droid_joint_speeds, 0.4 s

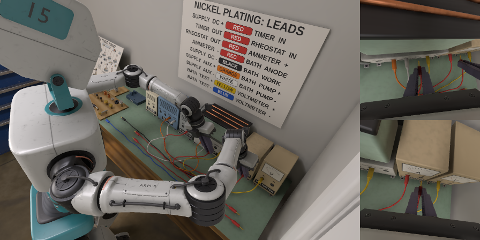R joints 104 40 -113 81 -98 62 -156, 646 -285 71, 41 -7 -91, 30 -93 21, 11. L joints 95 0 -99 67 -96 61 -89, 591 -111 72, 36 -26 -90, 28 -88 37, 11. Torso joints 338. Base. Camera 99 -598 778, 42 66 -63, 87 -49 7

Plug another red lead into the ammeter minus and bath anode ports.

[-0.06, -0.07, 0.03, -0.15, 0.04, -0.05, -0.09, 1.00, -0.04, -0.03, 0.01, -0.14, 0.02, -0.02, -0.12, 1.00, 0.000, 0.000, 0.000, 0.000]
